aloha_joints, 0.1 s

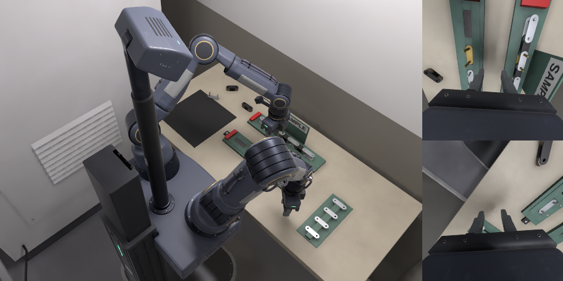R joints -1 3 -19 136 -31 38 49, 272 -302 81, 0 -1 -100, 69 73 -1, 38. L joints -22 55 19 82 -37 63 -32, 469 -64 86, 0 0 -100, 100 1 0, 38. Torso joints 534. Base. Camera -344 -578 1225, 43 45 -78, 74 -67 1
[-0.386, 0.960, 0.336, 1.424, -0.637, 1.104, -0.565, 0.35, -0.022, 0.055, -0.339, 2.379, -0.541, 0.667, 0.861, 0.34, 0.534, 0.000, 0.000, 0.000]

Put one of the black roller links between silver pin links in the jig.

[-0.275, 0.910, 0.334, 1.452, -0.651, 1.098, -0.666, 0.35, -0.169, 0.117, -0.233, 2.444, -0.567, 0.639, 1.163, 0.34, 0.534, 0.000, 0.000, 0.000]
